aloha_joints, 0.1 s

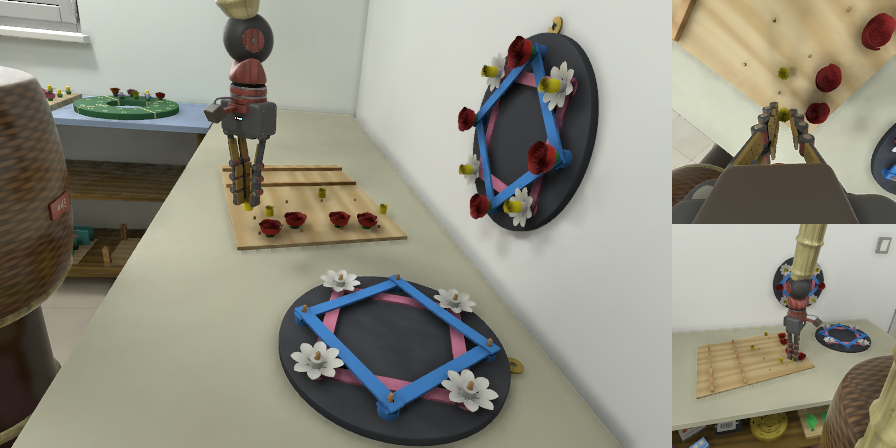R joints -13 22 41 99 0 17 -39, 490 111 853, 1 0 -100, 79 -62 1, 17. Torso joints 313. Base. Camera 513 -656 1161, 18 89 -42, 98 -15 10
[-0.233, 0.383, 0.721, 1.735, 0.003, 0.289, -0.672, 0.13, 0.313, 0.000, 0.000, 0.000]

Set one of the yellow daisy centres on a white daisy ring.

[-0.156, 0.374, 0.695, 1.723, 0.006, 0.341, -0.751, 0.10, 0.313, 0.000, 0.000, 0.000]
